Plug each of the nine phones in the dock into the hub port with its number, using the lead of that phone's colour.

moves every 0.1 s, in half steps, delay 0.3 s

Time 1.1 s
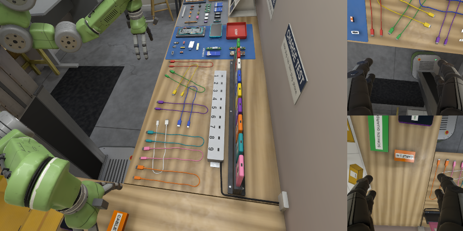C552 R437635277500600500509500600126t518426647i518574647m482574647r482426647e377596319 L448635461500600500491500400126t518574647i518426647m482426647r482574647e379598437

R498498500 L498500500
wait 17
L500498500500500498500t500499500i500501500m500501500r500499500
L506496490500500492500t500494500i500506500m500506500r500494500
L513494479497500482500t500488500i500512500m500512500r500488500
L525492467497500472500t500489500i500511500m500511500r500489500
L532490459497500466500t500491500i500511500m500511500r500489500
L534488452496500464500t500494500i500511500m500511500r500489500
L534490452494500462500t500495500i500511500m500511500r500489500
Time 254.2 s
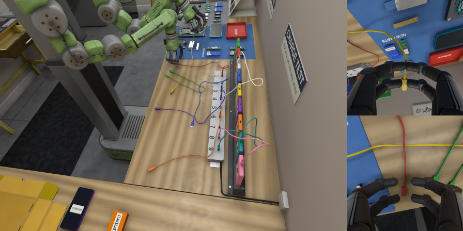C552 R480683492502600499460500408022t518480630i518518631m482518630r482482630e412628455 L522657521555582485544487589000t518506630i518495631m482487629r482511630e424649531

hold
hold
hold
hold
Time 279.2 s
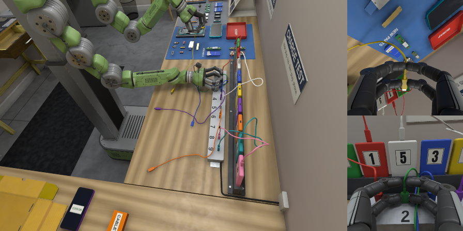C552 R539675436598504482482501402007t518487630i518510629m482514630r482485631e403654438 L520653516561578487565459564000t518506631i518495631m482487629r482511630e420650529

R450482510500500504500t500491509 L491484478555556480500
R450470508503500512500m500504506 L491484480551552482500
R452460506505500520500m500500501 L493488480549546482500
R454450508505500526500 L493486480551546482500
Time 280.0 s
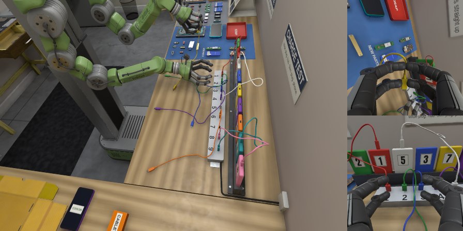C552 R523667438597518482482501402063t518461641i518540641m482540641r482459642e386652436 L518647507573567490559430459000t518506631i518495631m482487629r482511630e412651527

R462462492520508535500 L491482468565548471500
R463472484527516533500 L491482468563542467500
R463480478533524531500 L489486466557536466500
R463488474539532528500t500504496i500495493m500494493r500506493 L488488464544528464500
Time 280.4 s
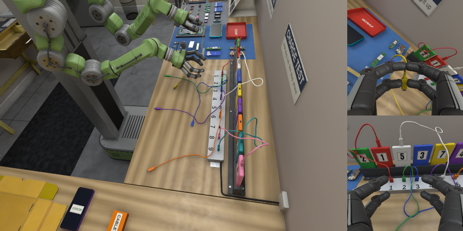C552 R513657439588544483480502402064t518460641i518540641m482540641r482460642e383644436 L517643501580559490525452416000t518506631i518495631m482487629r482511630e407652526

R467490469543540528500t500511489i500489489m500489489r500511489 L488490464530520463500t500478480
R467492467543546528500t500511491i500489491m500489491r500511491 L488494464516514461500
R466492465541548528500i500497495m500497495r500505495 L490496464504508460500
R469494467539550528500t500503499i500498499m500498499 L493496466496504460500
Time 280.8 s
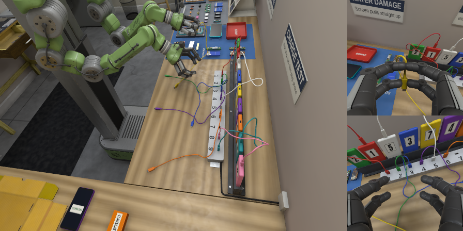C552 R504653435571568484460521411057t518463639i518536638m482536637r482464638e387639436 L515639493591540489491493401000t518506631i518495631m482487629r482511630e400654528

R468494465537552528500i500497500m500498500r500503500 L493496466492504462500
R466494465535554528500t500501504i500489497m500490497r500510497 L495496470495504466500
R467494467531554529500t500493503i500498500m500498500r500502500 L497498476495504474500
R467494469527556529500t500501498 L497498484497504484500
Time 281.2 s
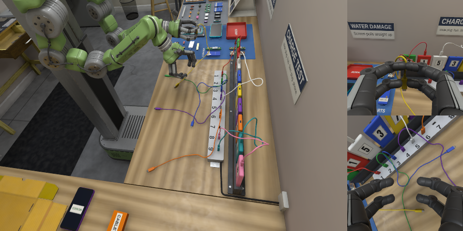C552 R497653428550585487428533438040t518473631i518529631m482528630r482471631e394633435 L514638486598514485485500401000t518506631i518495631m482487629r482511630e391657531

R467494469525556531500 L498498494500502492500
R467494469521552531500 L498498500
R467494471517548531500
R471496475513538527500
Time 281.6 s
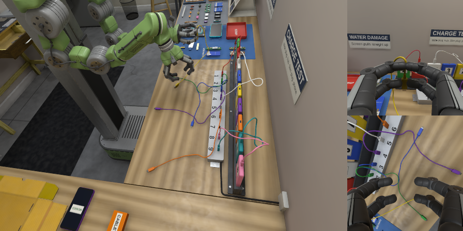C552 R489652422527596492405525479038t518471632i518525631m482525630r482475630e402626432 L514637481598498482482500402000t518506631i518495631m482487629r482511630e389658533

R479498481509528522500
R485498489505518514500
R492498496502508506500
hold
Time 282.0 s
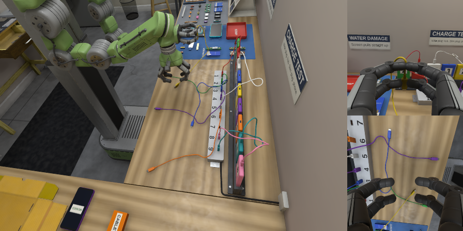C552 R483652416505600498401505512036t518474630i518526631m482526630r482474631e408617429 L514637481598497482482500402000t518506631i518495631m482487629r482511630e389658533

hold
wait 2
L498500498
R498500502
hold
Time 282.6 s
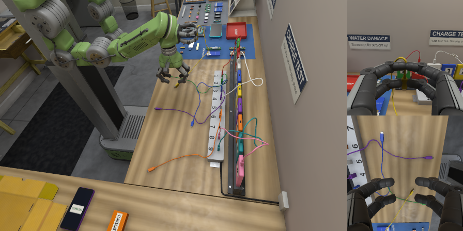C552 R481651415500600500402500518036t518474630i518526631m482526630r482474631e410614428 L514637481598497482482500402000t518506631i518495631m482487629r482511630e389658533

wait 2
B500498500
B500491500
B500480500
B500469500
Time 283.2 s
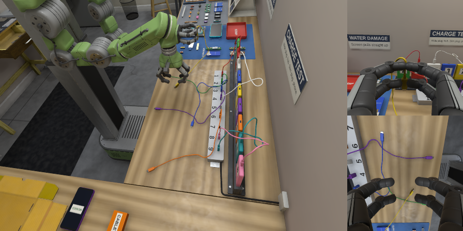C552 R481652415500600500402500518036t518474630i518526631m482526630r482474631e409614428 L514637481598497482482500402000t518506631i518495631m482487629r482511630e389658533

B500459500
B500451501
B500444501
B499440500
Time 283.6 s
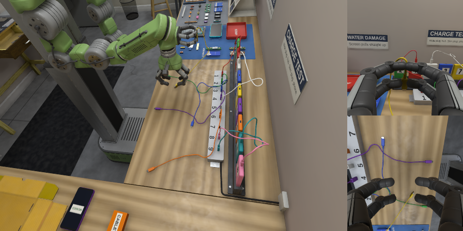C552 R480651409500600499402500518036t518474630i518526631m482526630r482474631e408614421 L512637475598497482482500402000t518506631i518495631m482487629r482511630e388658525

B499437500
B500436501
B500437501
B500441500
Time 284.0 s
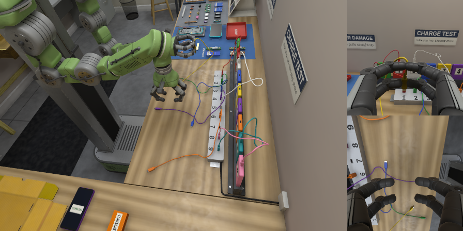C552 R476652385500600500402500518036t518474630i518526631m482526630r482474631e404614398 L508637451598497482482500402000t518506631i518495631m482487629r482511630e384658503

B500445500
B500451500
B500458501
B500468500
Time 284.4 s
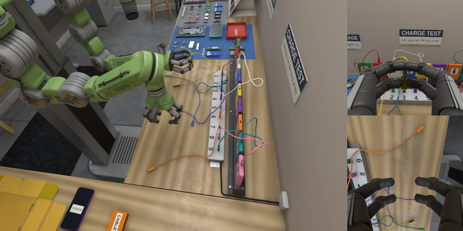C552 R472652362500600500402500517036t518474630i518526631m482526630r482474631e400614372 L504637428598497483483501402000t518506631i518495631m482487629r482511630e379658477

B500478500
B500489500
hold
hold
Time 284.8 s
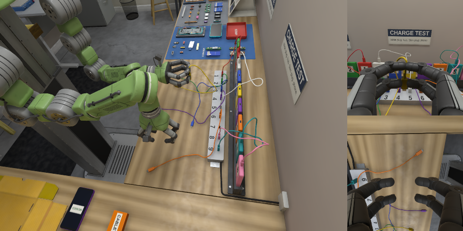C552 R468652341500600500401500517036t518474630i518526631m482526630r482474631e396614354 L500637407598497483483501401000t518506631i518495631m482487629r482511630e376658459

hold
hold
hold
hold
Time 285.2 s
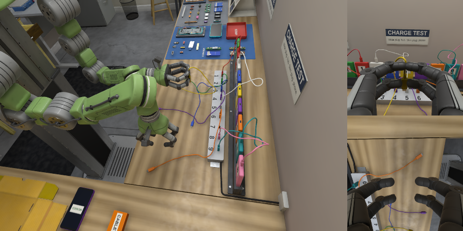C552 R468652339500600500401500517036t518474630i518526631m482526630r482474631e396614352 L500637405598497483483500401000t518506631i518495631m482487629r482511630e375658456

hold
hold
hold
hold
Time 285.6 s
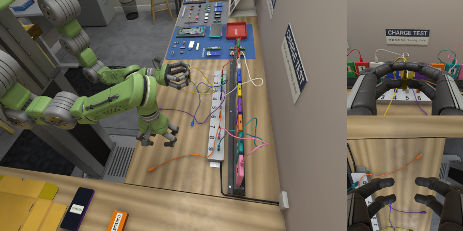C552 R468652339500600500402500517036t518474630i518526631m482526630r482474631e396614351 L500637405598497483483501401000t518506631i518495631m482487629r482511630e375658456

hold
hold
L518496495
L542494488
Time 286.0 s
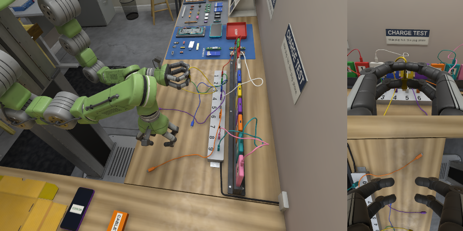C552 R468652339500600500402500517036t518474630i518526631m482526630r482474631e396614351 L500637405598497483483500401000t518506631i518495631m482487629r482511630e375658456

L567490481
L583490476
L593486472
L595486472500502500500
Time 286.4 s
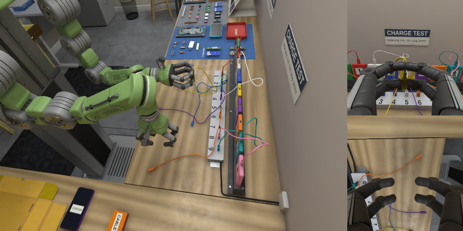C552 R468652339500600500402500517036t518474630i518526631m482526630r482474631e396614351 L506636403598497483483500401000t518506631i518495631m482487629r482511630e379658454

L595490472
L593496474
L591504476
L585514478
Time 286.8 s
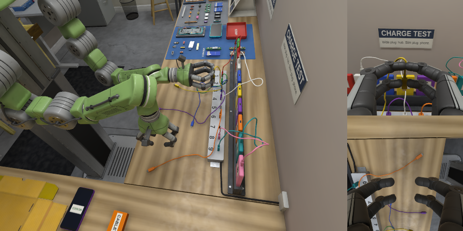C552 R468652339500600500401500517036t518474630i518526631m482526630r482474631e396614351 L526634397598497482482500402000t518506631i518495631m482487629r482511630e396655445

L565518485
L544518490
L520510495
L504502500
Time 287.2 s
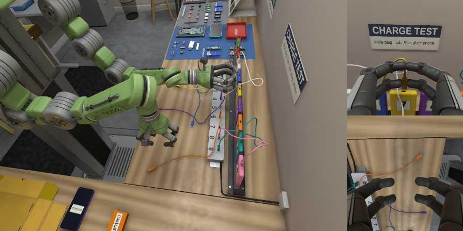C552 R468652339500600500402500517036t518474630i518526631m482526630r482474631e396614352 L545636393598497482482500402000t518506631i518495631m482487629r482511630e413649438

hold
hold
hold
L496502502500502502500
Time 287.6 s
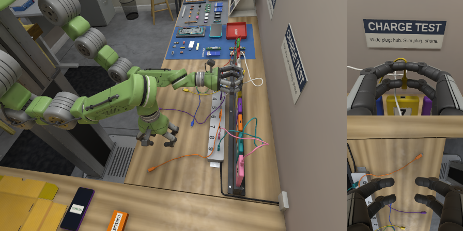C552 R468652339500600500402500517036t518474630i518526631m482526630r482474631e396614352 L550638392598497482482500402000t518506631i518495631m482487629r482511630e418646436

L492506506
L490508506
L490504506
L494504504
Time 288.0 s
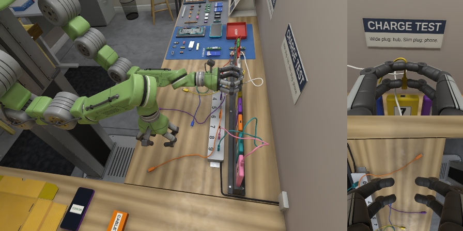C552 R468652339500600500402500517036t518474630i518526631m482526630r482474631e396614351 L549639392598498481481500402000t518506631i518495631m482487629r482511630e418646436

L500504502
L504504500
L504506500
L502504502
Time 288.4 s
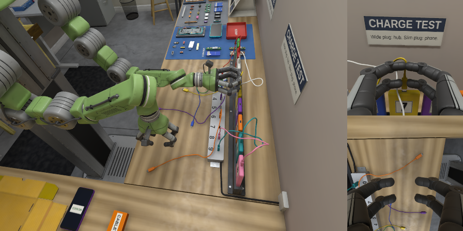C552 R468652339500600500402500517036t518474630i518526631m482526630r482474631e396614351 L548640393598498481481500402000t518506631i518495631m482487629r482511630e416647437

L500504502m500531476
L498508502
L498514500502500500500
L498520502m500531475
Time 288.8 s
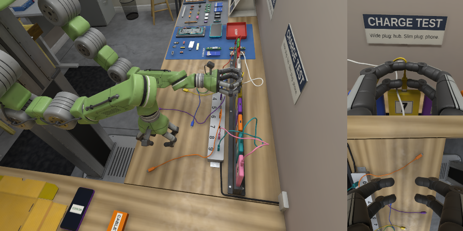C552 R468652339500600500402500517036t518474630i518526631m482526630r482474631e396614351 L549641393598498481481500402000t518506631i518495631m482488629r482511630e417647437

L496524502
L498526502500500502500m500531474
L498526502
hold
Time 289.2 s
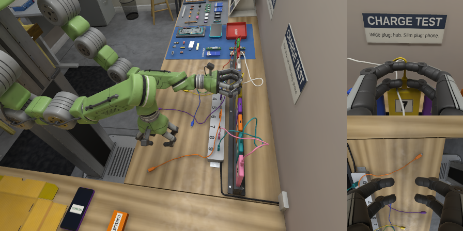C552 R468652339500600500401500517036t518474630i518526631m482526630r482474631e396614351 L549643392598497481481501402000t518506631i518495631m482488629r482511630e417647436

hold
hold
R498510496500488500500t500505500i500495500m500495500r500505500 L498518502t500480483i500529472m500528477r500471476
R492520494500476500500 L496510502t500493492i500514487m500516490r500485489
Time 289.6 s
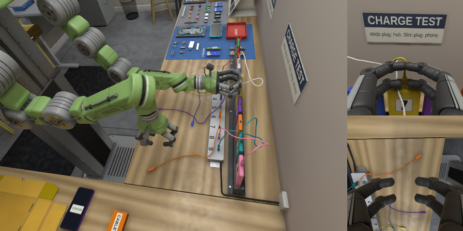C552 R468651339500600500401500517036t518474630i518526631m482526630r482474631e396614351 L549643392598497481481501402000t518506631i518495631m482488630r482511630e418647436

R488526493500462500500t500504500i500495500m500495500r500505500 L496506502t500509499i500493497m500498499r500503498
R488526491500452498500t500502500i500496500m500496500r500504500e484520499 L498502502t500504500i500494500m500502501r500500501
R486524491500444498500t500502500e484522499 L496498502t500509501i500488501m500495501r500506501
R484524493500436500500t500503500e486522499 L494488502t500511502i500485502m500489502r500513502
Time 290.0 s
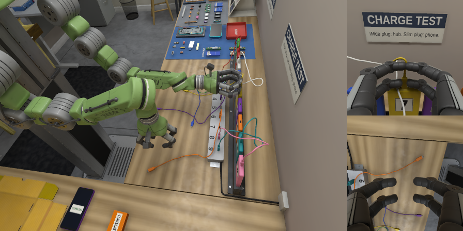C552 R467654338500600500400500506028t518478630i518522631m482522630r482478631e395615351 L549643392598498481481501402000t518508630i518495630m482488630r482511630e418647436

R484522493500432498500t500501499i500496498m500496498r500504498 L480488505t500515501i500484501m500481501r500519501
R484524493498432498500t500505497i500488495m500489495r500512495 L464490510t500516502i500483502m500482502r500518502
R484524493498432498500t500501499i500497499m500498499r500502499e488514501 L452488512500500502500t500514506i500483509m500483509r500516509e482512507
R486526493498432500500t500500501i500504502m500504502r500496502e490518498 L447486514500500506500t500512509i500486510m500489510r500511510e461520516
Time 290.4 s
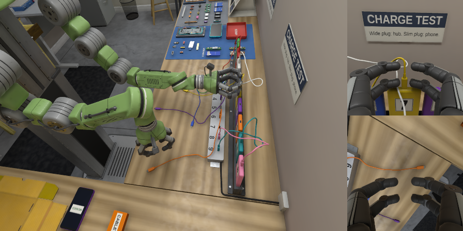C552 R464660336501600501407501463022t518481630i518519631m482519630r482481631e392619351 L549643393598498481481501402022t518520631i518481630m482481631r482520631e417647437

R488526493500432500500t500498502m500506503 L447490514503500518500
R488526493500432498500 L450494510505500530500
R488524493498432498500 L454494506508500536500t500500501
R488526493498432498500e490520500 L454498508508500538500
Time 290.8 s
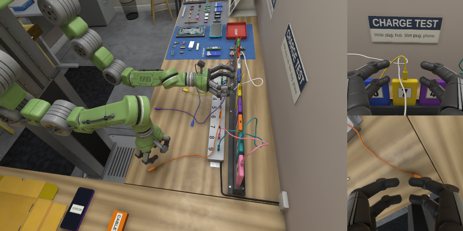C552 R461666334501600500436501423017t518482630i518516630m482516629r482484630e388622351 L539641395598502481481501402061t518538639i518461640m482460640r482539640e409651440

R488526495498434498500e490518500 L456498510508500538500e498494498
R490526494498434498500 L458498512506498538500e512488493
R490528496500438500500e494502500 L459500516500494540500t500501500e514482491
R492528496500442500500 L457502522492488542500
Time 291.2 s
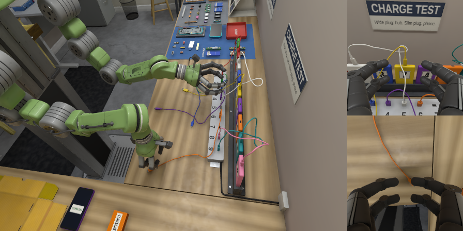C552 R460670333502600501475501403021t518482630i518518631m482518630r482482631e385625351 L530641396595525482481500402063t518539641i518460641m482460641r482540641e405651441

R492528496498452498500 L457504526484480543500
R492528498498464498500 L457506530478472543500t500499498i500503496m500503496r500497496
R496526500500476498500 L457506534472464543500t500494493i500509489m500508489r500492489
R498526500500486498500 L458508536470458543500t500489490i500512490m500512490r500489490
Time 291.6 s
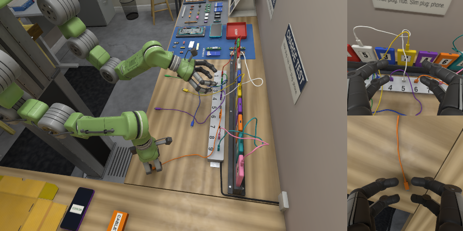C552 R458677331502600501526501403021t518482630i518518631m482518630r482481631e383626351 L519643400583553485487492401064t518539641i518460641m482460641r482540641e407648440

R498516500500494500500 L458508536470452543500t500490493i500510494m500510494r500491494
L460508536472450543500i500503498m500503498r500497498
L460508536474448543500t500497499i500503500m500502500r500497500
L458510536478446543500t500502503i500505498m500506498r500494498
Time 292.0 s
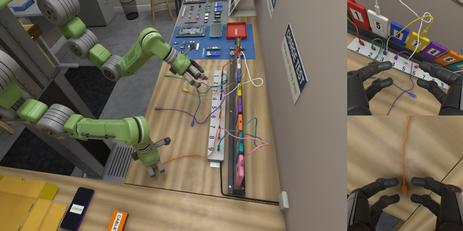C552 R457683331503600501541500409021t518482630i518518631m482518630r482481631e381627352 L510645406567574491517472406044t518531633i518470631m482470631r482530632e410644439

L458508536482446541500t500495500i500518492m500518492r500482492
L460508538484444541500t500499499i500500501m500500501r500500501
L460510538486442541500t500499498i500495503m500494503r500505503
L460512538490442538500i500491504m500491504r500509504
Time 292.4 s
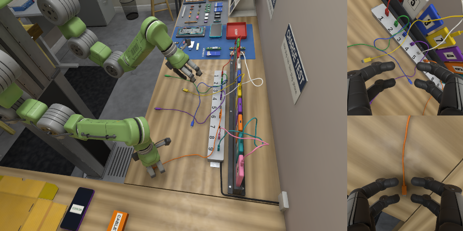C552 R457683331503600501541500409021t518482630i518518631m482518630r482481631e381627352 L500647413544589496558467426036t518528633i518476629m482476630r482524630e415639439

L460510536496448538500
L461510534498454536500
L467506527499464528500
L477504519501476520500
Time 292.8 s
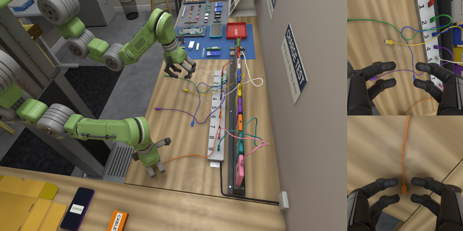C552 R457683331503600501541500409021t518482630i518518631m482518630r482481631e381627352 L491650420519598499589482459035t518526631i518475631m482475631r482525631e417631441

L486502509500488510500
L494500504
hold
hold
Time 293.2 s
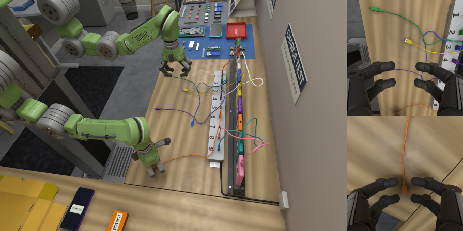C552 R457683331503600501541500409021t518482630i518518631m482518630r482481631e381627352 L484651425500600500598500481036t518526631i518474631m482474631r482526631e415618444

R498518504502498496500
R500536506
R498540504
R500530502500500498500t500504500i500497500m500498500r500503500
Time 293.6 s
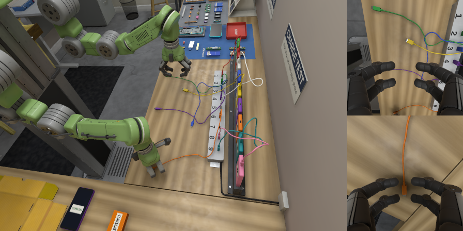C552 R457683331503600501541500409021t518482630i518518631m482518630r482481631e381627352 L484651425500600500598500481036t518526631i518474631m482474631r482526631e415617444

R498518500t500507500i500495500m500495500r500505500
R498508500i500495500r500505500
Ri500495500m500496500r500505500
Rt500502500i500495500m500496501r500504501
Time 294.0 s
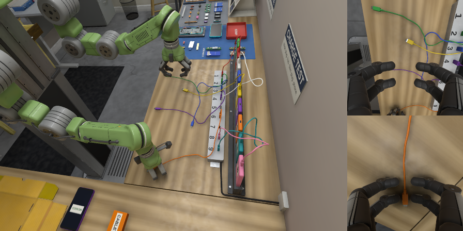C552 R458691332504600502541500409018t518484630i518517631m482517630r482483630e381630352 L484651425500600500598500481036t518526631i518474631m482474631r482526631e415617444

R498504500t500502500i500495500m500496501r500504501
Rt500503500i500495500m500501501r500499501
Rt500503500i500495500
Rt500504500i500495500
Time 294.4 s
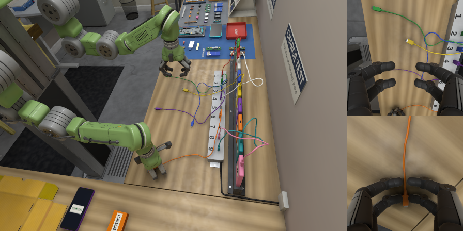C552 R458691332505600502541500409006t518489630i518511631m482513630r482487630e380631352 L484651425500600500598500481036t518526631i518474631m482474631r482526631e415617444

Rt500504500
Rt500504500i500494500
Rt500505499i500494499
Rt500508493i500486490m500487493r500512493
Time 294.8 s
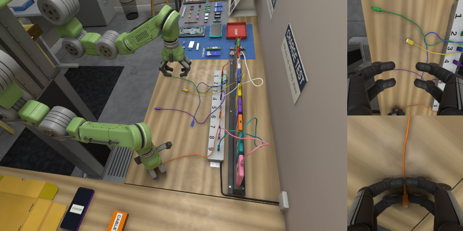C552 R458691332505600502541500409000t518492631i518506631m482513630r482487630e381631352 L484651425500600500598500481036t518526631i518474631m482474631r482526631e415617444

R496506502t500517486i500474478m500475483r500525483
Rt500523479i500467466m500468473r500532473
Rm500469474
Ri500467467r500531474
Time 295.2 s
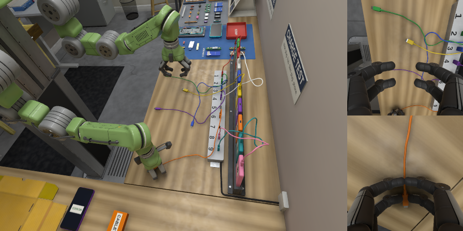C552 R458691331505600502541500409000t518493631i518506632m482511629r482488629e380631352 L484651425500600500598500481036t518526631i518474631m482474631r482526631e415617444

R496500502
R496480502
R500456502500500498500
R514432505502506490500
R526424509501512482500r500532474
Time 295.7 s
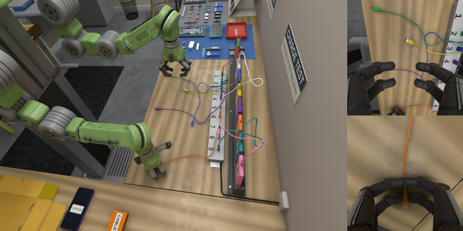C552 R457691332505600502541500409000t518494631i518506631m482511629r482488629e380631352 L484651425500600500598500481036t518526631i518474631m482474631r482526631e415617444

R539434512503516474500
R547448516503518470500
R549458516503520470500
R549460516503520468500r500532473
